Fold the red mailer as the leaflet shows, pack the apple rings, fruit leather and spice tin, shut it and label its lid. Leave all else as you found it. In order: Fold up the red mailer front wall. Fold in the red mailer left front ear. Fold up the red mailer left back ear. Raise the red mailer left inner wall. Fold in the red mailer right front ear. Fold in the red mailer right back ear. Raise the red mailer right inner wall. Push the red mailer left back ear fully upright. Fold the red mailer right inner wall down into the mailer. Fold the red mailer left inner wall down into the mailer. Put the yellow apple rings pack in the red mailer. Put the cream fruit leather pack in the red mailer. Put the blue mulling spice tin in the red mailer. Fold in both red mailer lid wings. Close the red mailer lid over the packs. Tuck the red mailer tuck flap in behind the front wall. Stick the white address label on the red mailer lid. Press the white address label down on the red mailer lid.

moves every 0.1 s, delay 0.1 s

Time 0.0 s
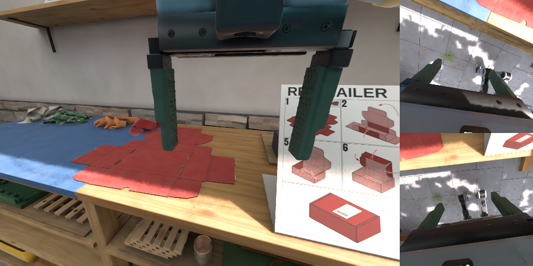C520 R506518282500600500599500486110e571499261 L402533300500600501599500486110e374493230 E508520

hold
R500498500 L500498500
R500494499e500494498 L500494499e497497501
R500488498e500487496 L500488499e496492501
R499482498e499482495 L500483499e496486500
R500479499501500500500e498479495 L500479499501500500500e498482499
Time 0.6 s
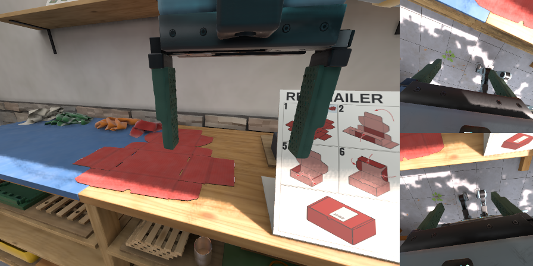C520 R506518283500600500599500486110e571499262 L402533301500600501599500486110e373495232 E508520

R500475500e497477494 L500474499e499479499
R500474500e496477494 L500473499e500478500
R500477500e497478495 L500477500e500478500
R500479500e499479495 L500480500e500478500
R500480500e499479496 L500480500e500478499
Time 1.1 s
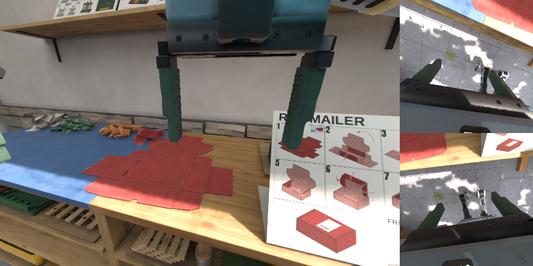C520 R507518287500600501599500486110e570500263 L403533305500600502599500486110e374496236 E508520

R500480500e498479496 L500479500e501478499
R500480500e499479495 L500480501e501479500
R500480501e498480496 L500480501e501480500
R500481501e498480496 L499482500e500480500
R500480500e498480496 L499481500e501480500
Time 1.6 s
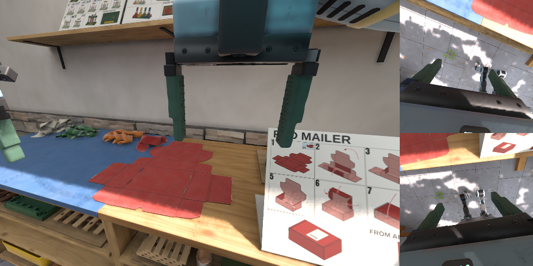C520 R507519291500600501599500486110e570501265 L403534309500600502599500486110e375497240 E508520

R500481500e499480496 L500481500e501480500
R500481500e498480496 L501480500e501480500
R500480501e498480496 L500480501e501480500
R500480501e498480496 L500481501e501481501
R500480500e498480496 L500480500e501481501
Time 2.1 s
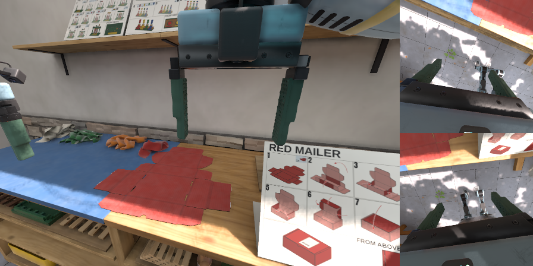C520 R508520295500600501599500486110e570502266 L404535313500600502599500486110e376498243 E508520

R500481500e498481497 L500480500e501481501
R500480501e498480497 L500480501e501481501
R500480501e498479496 L500481501e501481501
R500482500e499480497 L500482500e500482501
R500487500499500500500e501483498 L500486500499500500500e499483501
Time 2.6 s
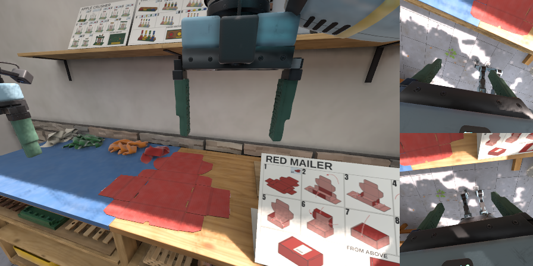C520 R508520298500600501599500486110e569502267 L404535316500600502599500486110e377499246 E508520

R501492501e501488499 L500492501e499489502
hold
R500500501
hold
hold
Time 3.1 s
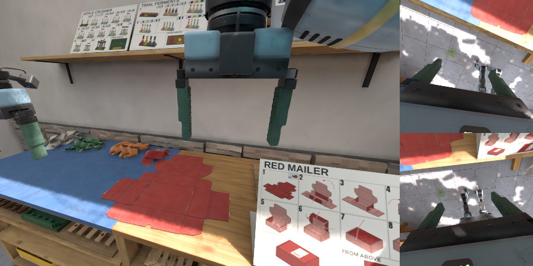C520 R509522299500600500599500486110e569503268 L405537317500600501599500486110e377500247 E508520

hold
E497503
E479519
E450544
E424567
E415575
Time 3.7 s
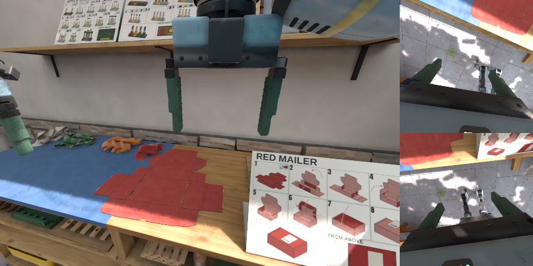C526 R500520300500600500600500497110e564500275 L395534306500600501600500497110e375497234 E502526

E430562
L500500500
hold
hold
hold
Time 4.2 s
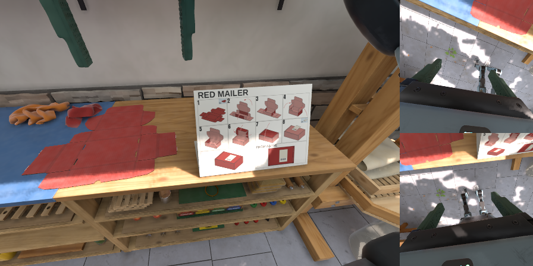C540 R479514299500600500597500526110e547494294 L376529275500600501597500525110e378491200 E485540

hold
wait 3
L499500499500499500500
L498501498501498499500
L497502496502497498500
L495503494502496498500
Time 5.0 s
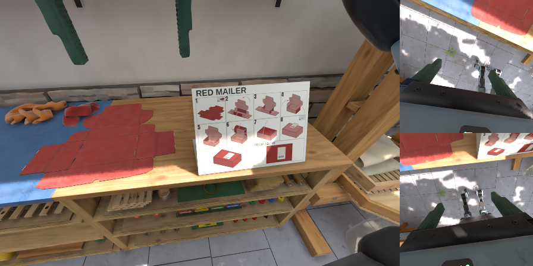C541 R479513299500600500597500526110e547494294 L375529274501600502596498528110e377492198 E485541

L494504492502495497500
L494505491503494496500
L493506490504493495500
L492509489504491494500
L493511488504491493500
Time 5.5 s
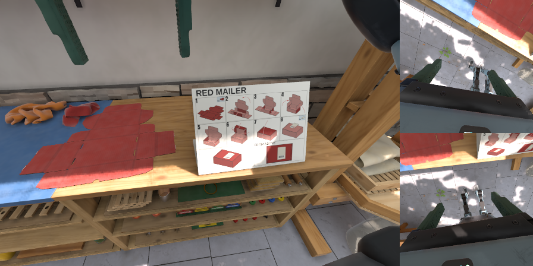C541 R479513299500600500597500526110e547494294 L372532269507599508592490538110e372499190 E485541

L494513489505491492500e489522480
L494515489505491491500e490523480
L495516490504491491500
L497518492503492491500
L498520494503493491500e491528488
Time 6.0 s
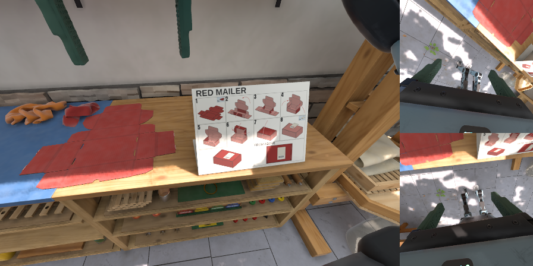C541 R479514299500600500597500526110e547494294 L369539264520596519581473551110e366513181 E485541

L499522495502494492500e492529489
L501522497501495492500e492530494
L503523499501496492500e493529496
L504524501500497493500e494528498
L507524503500498494500e495526501
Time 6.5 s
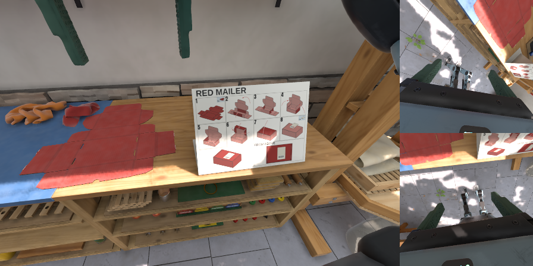C541 R479514299500600500597500526110e547494294 L369551262533591525571459558110e362529177 E485541

L510524506499500494500e495526505
L512523508499501495500e494526510
L515522511499502496500e495525512
L518521513499504496500e496523514
Re501499500 L521520514499504497500e497520518
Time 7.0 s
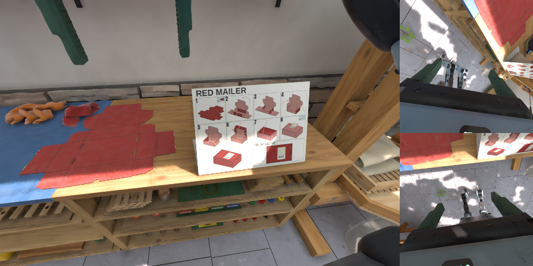C541 R479514299500600500597500526110e547494294 L376564266542588523567453557110e360543183 E485541

L522517515499505498500e497516520
L524514516499506499500e497513523
L524513516498507501500e498510525
L525511516498507502500e499507527
L525509515498507503500e499502524
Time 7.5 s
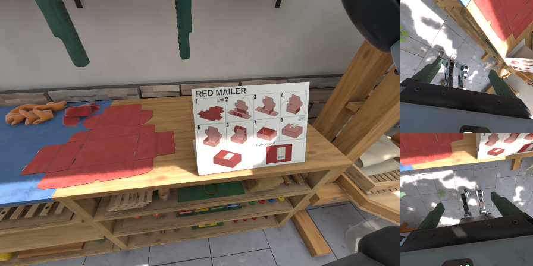C541 R479514299500600500597500526110e547494294 L388572275545588515572454551110e359549195 E485541

L525508514499508504500e500498524
L524506514499508505500e501498525
L523504513499507506500e502494525
L522504511499507507500e503492526
L519502510499507507500e503489523
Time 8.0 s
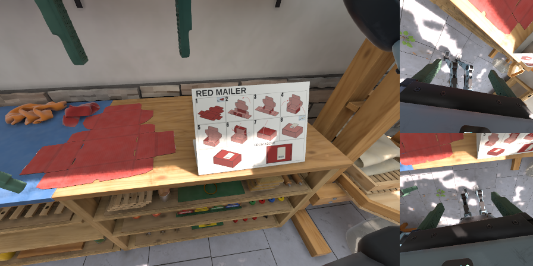C541 R479514299500600500597500526110e547494294 L400576282539592507583462542110e359547209 E485541

L517501508499506508500e504486522
L514500507499506509500e504486520
L512500506499506509500e504485518
L510500506499505509500e504483516
L508499505500504508500e505484515
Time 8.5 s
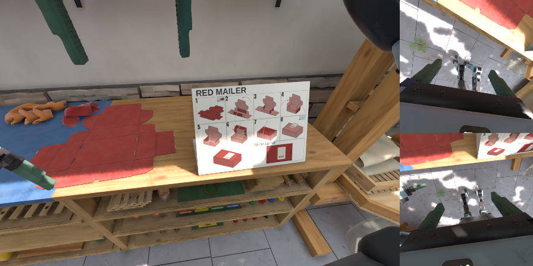C541 R479513299500600500597500526110e547494293 L408576286524597501592477532110e362538219 E485541

L506499504500503508500e506484511
L504499503500503508500e505485510
L503498502500502508500e505487509
L502498502500502507500e504486506
L500499501500502506500
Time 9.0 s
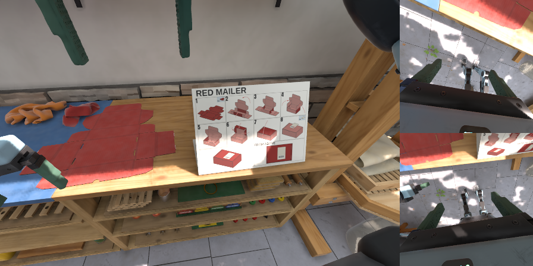C541 R479513299500600500597500526110e547494294 L411575288508600500596492527110e365531225 E485541

L500498501500502505500e504489505
L499499501500501505500
L500498501500500504500
L500499500500500502500e503494503
L500499501500500501500
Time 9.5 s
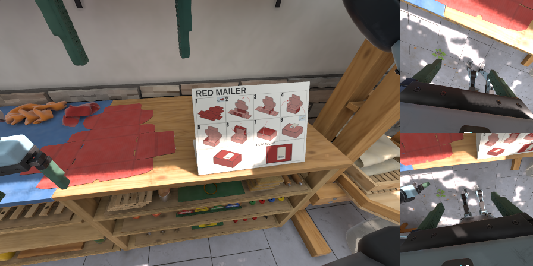C541 R479514299500600500597500526110e547494294 L411575289501600500597499526110e366527227 E485541

hold
hold
L499497526513509502460
L499494551525519504460
L500488561530523506460e502501505
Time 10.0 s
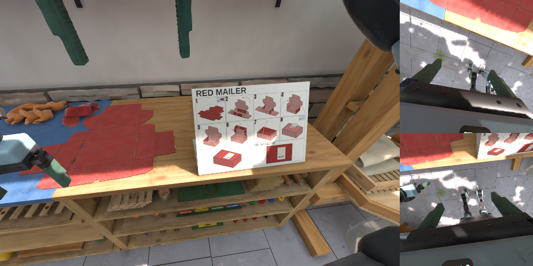C541 R479514299500600500597500526110e547494294 L411574296499599512599499517110e367527228 E485541

L501482561531524508500e501501503
L503474559532526511500e501501503
L505469556532527514460e501501503
L507464551532527517460
L511460547532528519460
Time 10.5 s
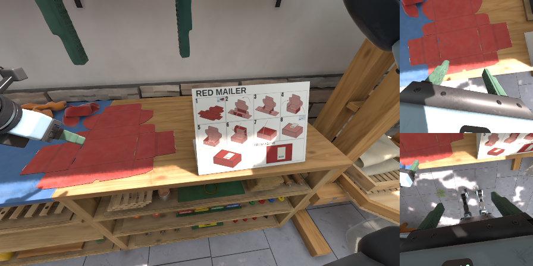C541 R479513299500600500597500526110e547494294 L412562327499577563595521475064e368527230 E485541

L515456541532528522460
L518453534532527525460e501499502
L523454526531526527472
L526455519531526528500
L529458511530525529500
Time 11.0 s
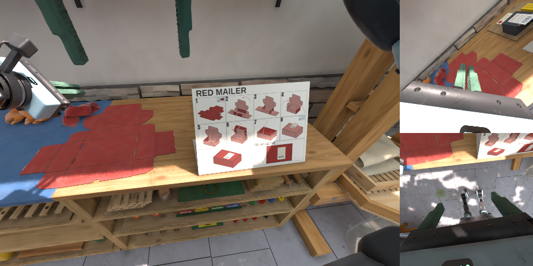C541 R479514299500600500597500526110e547494294 L421538345514535593555575464000e368528233 E485541

L531460505530524530500
L533465499530522531500
L534470495530521531500
L536477489530521532500
L535483485529520532500
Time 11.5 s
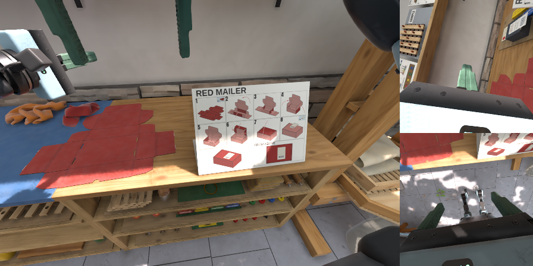C541 R479514299500600500597500526110e547494294 L439519345544500590494600503000e369528235 E485541

L534490481529520532500
L533496478529520532500
L532504475529520532500
L530509474528520532500
L526516473528520532500
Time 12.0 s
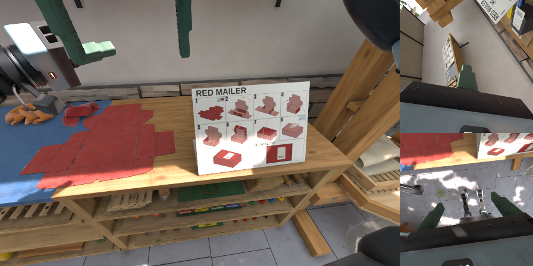C541 R479514299500600500597500526110e547494294 L457517334576495565452563561000e371527236 E485541

L522521473528520532500
L516527473528521531500
L512532474527522532500
L505538476526523532500
L499540477525524532500
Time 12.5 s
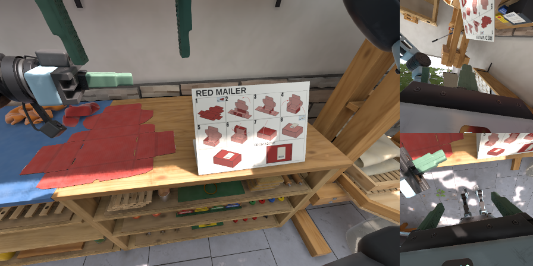C541 R479514299500600500597500526110e547494294 L466531320591521535465494594000e372527239 E485541

L492544479524525532500e504494504
L485545481523525533500e505491504
L477545484521527533500e505489503
L470544487519528534500e505490503
L462541490517528534500e505490503
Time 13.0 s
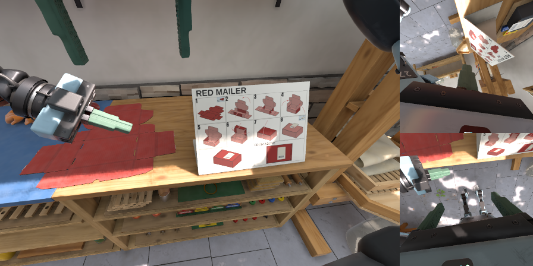C541 R479514299500600500597500526110e547494294 L458555310576564512528451583000e374523240 E485541

L455538492514528535500e506490504
L449532495511528535500e507488504
L444527496507528536500e508486504
L439518498504527536500e508485503
L442511499502524533500e508486503
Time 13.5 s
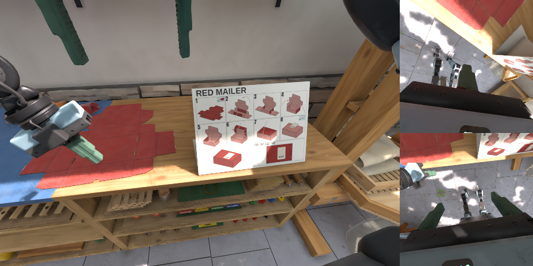C541 R479514299500600500597500526110e547494294 L432573306525597501588477542000e377517241 E485541

L463505499500514521500e505492502
L487501500500505509500
hold
L501500500
hold
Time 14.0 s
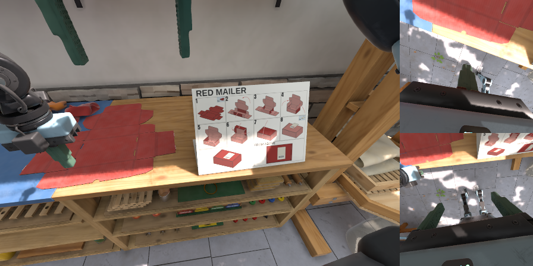C541 R479514299500600500597500526110e547494294 L419575306499600500597501525000e378515242 E485541

B500501500
B500504499
B501507497
B502509496
B502512496
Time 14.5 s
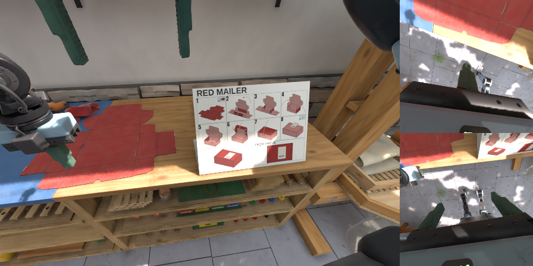C541 R479514299500600500597500526110e547494294 L419575306499600500597501525000e378515242 E485541

B502515495
B502517494
B502520493
B503522492
B504524491
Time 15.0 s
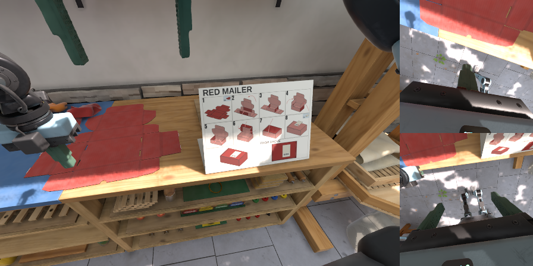C541 R479514299500600500597500526110e547494294 L419575306499600500597501525000e378515242 E485541

B504526491
B504528490
B504530489
B504533488
B505534488
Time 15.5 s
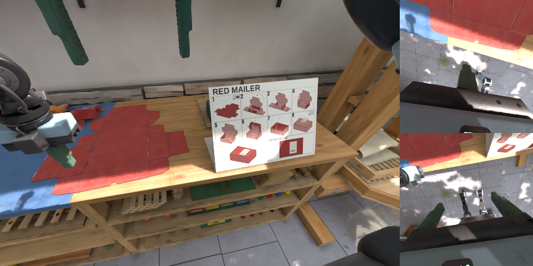C541 R479514299500600500597500526110e549494294 L419575306499600500597501525000e380515241 E485541

B505535487
B505536487
B505538487
B506539486
B506539486
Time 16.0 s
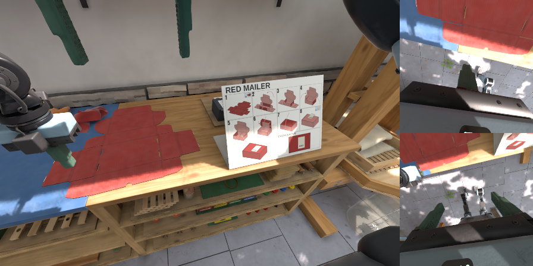C541 R479514299500600500597500526110e549494294 L419575306499600500597500525000e380515241 E485541

B506540486
B506540486
B506540485
B506540485
B506541485
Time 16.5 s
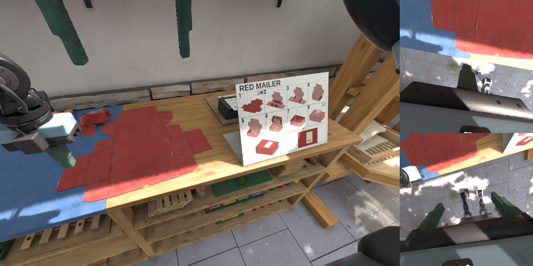C541 R479514299500600500597500526110e547494294 L419575306499600500597500525000e378515242 E485541

B505541486
B505539486
B506538486
B506538486
B505537487
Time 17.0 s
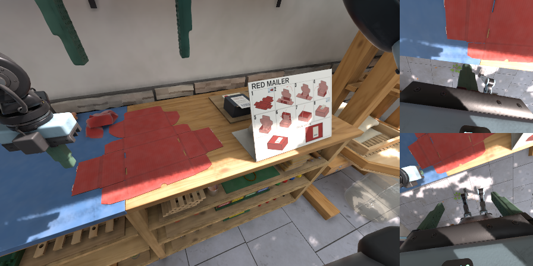C541 R479514299500600500597500526110e547494294 L419575306499600500597501525000e378515242 E485541

B505536487
B505534488
B505532488
B504531489
B504529490
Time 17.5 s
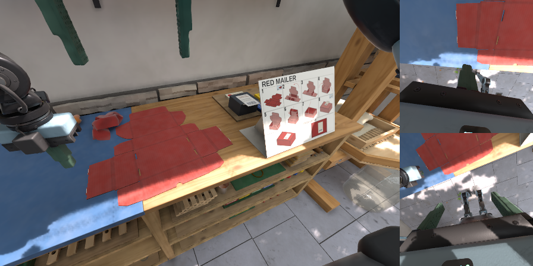C541 R479514299500600500597500526110e549494294 L419575306499600500597501525000e380515241 E485541

B504527490
B503525491
B503523492
B503520493
B503518493
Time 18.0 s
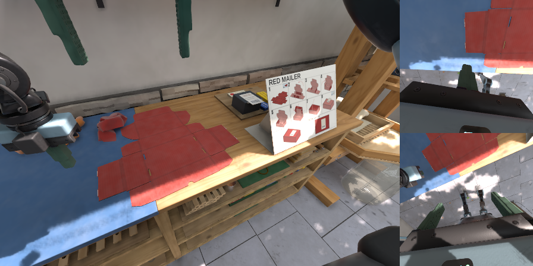C541 R479514299500600500597500526110e548494294 L419575306500600500597500525000e378515242 E485541

B502516494
B501513496
B501510497
B501507497
B501505498
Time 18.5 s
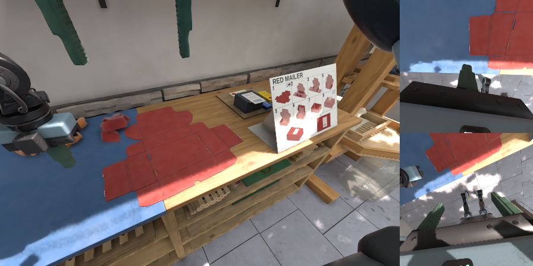C541 R479514299500600500597500526110e548494294 L419575306500600500597500525000e378515242 E485541

hold
hold
hold
hold
hold
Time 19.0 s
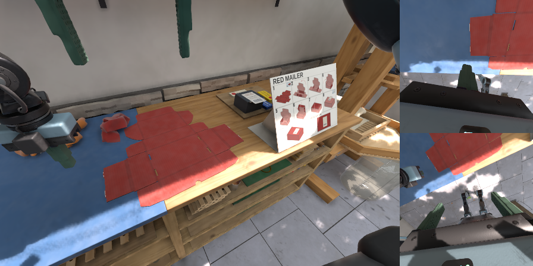C541 R479514299500600500597500526110e547494294 L419575306499600500597500525000e378515242 E485541

hold
E505504
E521517
E538531
E543535
hold
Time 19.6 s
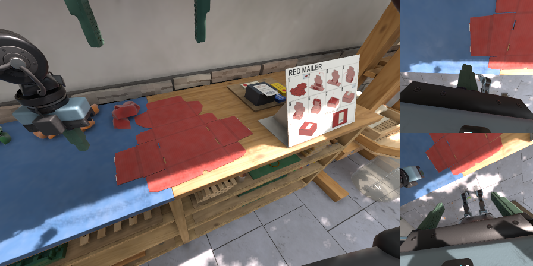C546 R488511302500600500599500514110e555492289 L429573316500600500599500513000e381513257 E492546

hold
hold
hold
hold
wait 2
R513515510500499500460 L503504508500498500500
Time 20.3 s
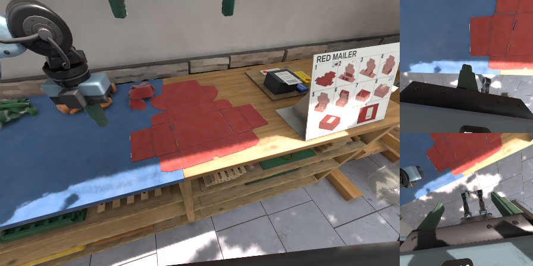C549 R492511303500600500600500509110e558491286 L434572320500600500600500508000e382512264 E495549

R525531520500498500460 L505508517500497500500
R532539526500498500460 L508511522500496500500
R531538525500498500460e534522511 L508510522500496500500
R530537523500498500460e534514504 L506510520500496500500
R530536523500498500460e532514502 L506509520500496500500
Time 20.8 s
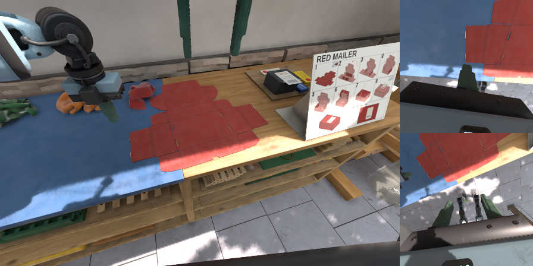C549 R506529315500600500599500513050e575501292 L437576331500600500599500515000e389515271 E495549

R530536524500498500460e530519503 L506510520500496500500
R531537524500497500465e527522504 L507510521501496500500
R531537524 L506511521501496500500
R530537524500498500500 L506510520500496500500
R530537524500498500500 L507509520500496500500
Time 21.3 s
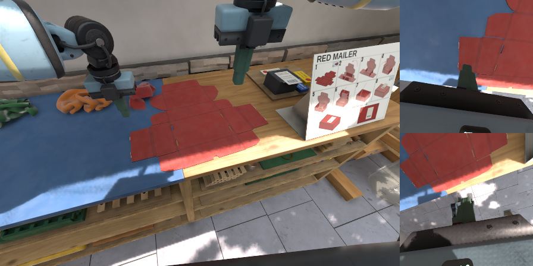C549 R523549328500600500599500517000e590513294 L440581342500600500597500522000e398519279 E495549

R530537523500498500500 L507509521501496500500
R530537523500498500500 L506510521501496500500
R530537524500497500500 L506510520500496500500
R530536524e515516497 L506511519500496500500
R531536523500498500500 L506512519500496500500
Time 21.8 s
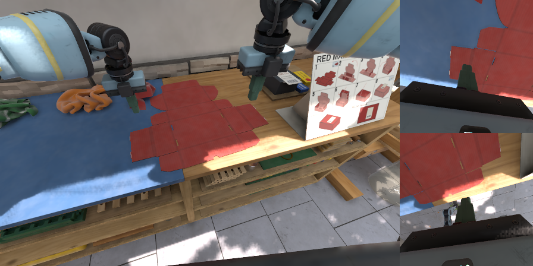C549 R539569340500600499598500521000e599524293 L444587353500600499595500530000e409524285 E495549

R530536523501498500500 L506514518501496500500
R529538524501498500500 L505517515501497500500
R528539523500498500500 L503520511500498500500
R525542519500498500500 L502522506500499500500
R517546513 L501523503
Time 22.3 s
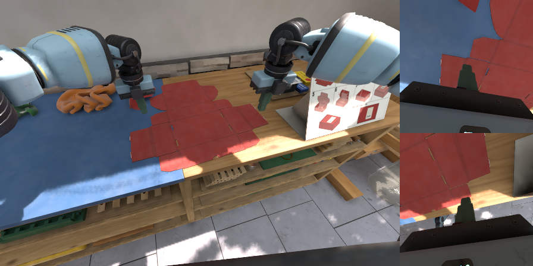C549 R554589352500600499597501525000e603535293 L446596360500600499594500534000e417532289 E495549

R509546506501499500500 L500521501
R503530502 L500514500
hold
hold
hold
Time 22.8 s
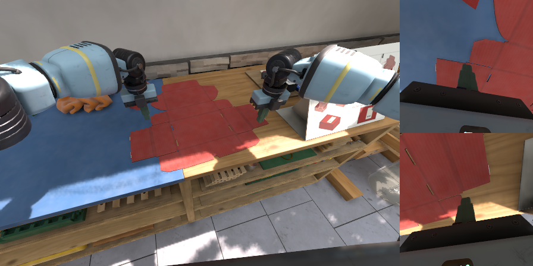C549 R556602354500600500597500526000e604541293 L446602360500600500594500534000e418535290 E495549

R500514498 L496513501e501503500
R500528496500499499500 L492526502
R501532495 L493528502
R500525497 L496521501
R498516499 L501512498
